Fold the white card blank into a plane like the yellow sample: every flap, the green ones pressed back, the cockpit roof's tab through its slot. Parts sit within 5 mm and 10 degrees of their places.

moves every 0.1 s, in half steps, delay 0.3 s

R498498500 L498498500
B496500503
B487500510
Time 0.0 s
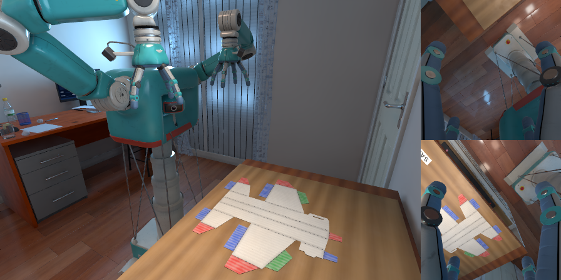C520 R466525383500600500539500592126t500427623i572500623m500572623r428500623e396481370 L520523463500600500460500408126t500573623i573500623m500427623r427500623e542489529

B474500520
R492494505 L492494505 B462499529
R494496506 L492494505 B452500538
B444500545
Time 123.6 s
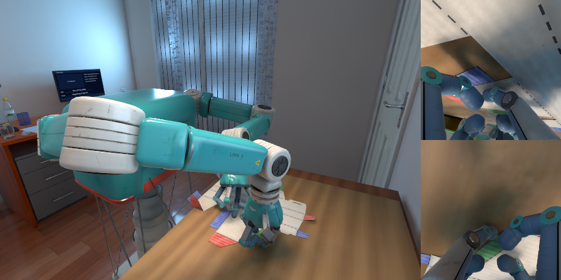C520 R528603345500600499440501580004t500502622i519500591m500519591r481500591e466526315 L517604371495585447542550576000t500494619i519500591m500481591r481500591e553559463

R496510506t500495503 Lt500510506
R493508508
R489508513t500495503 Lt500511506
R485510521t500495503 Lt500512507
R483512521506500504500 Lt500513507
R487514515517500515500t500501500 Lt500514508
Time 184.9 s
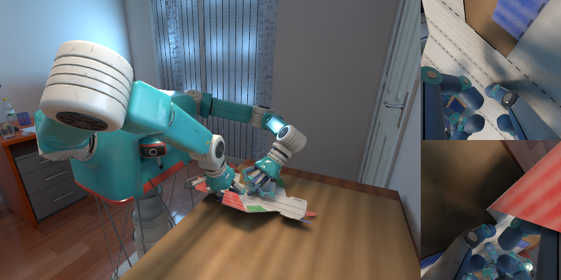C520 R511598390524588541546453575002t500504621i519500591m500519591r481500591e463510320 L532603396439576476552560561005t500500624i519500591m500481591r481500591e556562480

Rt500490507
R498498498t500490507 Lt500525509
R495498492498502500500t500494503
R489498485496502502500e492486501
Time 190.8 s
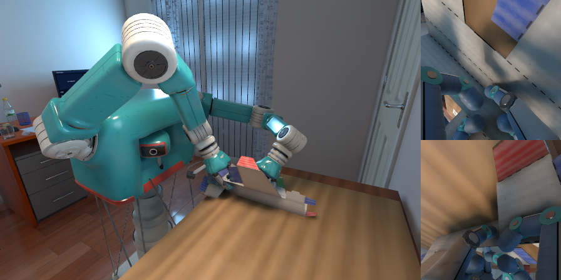C520 R514598396545589489543489590006t500501623i518500589m500519591r481500591e474497355 L532603396439576476552560561004t500499624i519500591m500481591r481500591e556562480

R504510502500502498500 Lt500524508m500499501
Ri504500507
Ri505500507 Lt500525508
Ri505500508 Lt500524508m500498502
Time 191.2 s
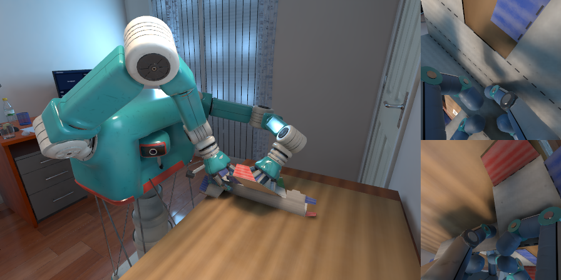C520 R514599396544589489546488588006t500500623i517500587m500519591r480500591e475498355 L532603396439576476551561561004t500499623i519500591m500481590r481500591e556562480

R504514502i506500508
R504518502i506500508
R504518500
R506518500i507500508 Lt500522509
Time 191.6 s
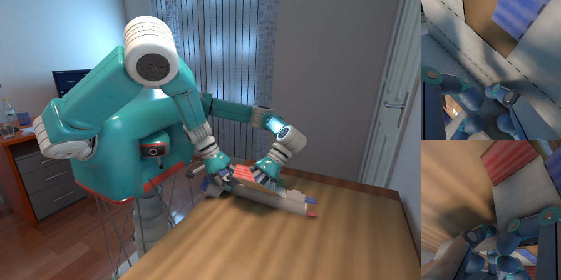C520 R514599396545589489546488588007t500500623i516500588m500519591r480500591e475498355 L532603396439576476551561561005t500500622i519500591m500482590r481500591e556562480

Lm500498502
Ri508500509
Ri509500509 Lt500523508m500498502
Ri509500510r501500499 Lm500498502
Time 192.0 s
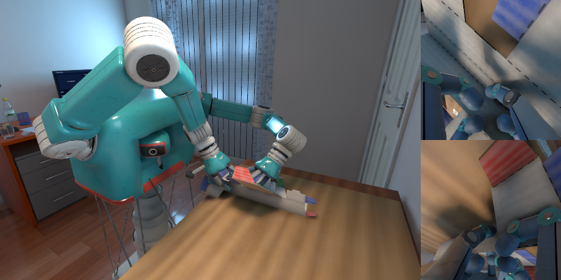C520 R514599396544589490546488588007t500500623i516500587m500519591r480500591e475498354 L532603396439576476551561561005t500500623i519500591m500481590r481500591e556562480

Ri510500510 L498514502
Ri510500511 L498510502
R504518498i511500511 L498504504
Ri512500512 L500498506
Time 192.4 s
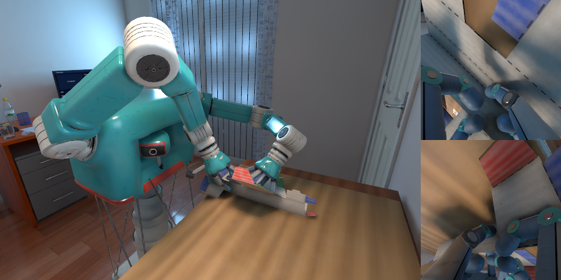C520 R514599396544589490546488588007t500500623i516500587m500519591r481500591e475498354 L532603396439576476551561561006t500500623i519500591m500481591r481500591e556562480

Ri512500512 L504492506502502498500t500519507
Rr500500501 L510486507497506492500t500518506m500501499
Rr499500501 L518480505491512485500t500512504
L530472504487516479500t500510503
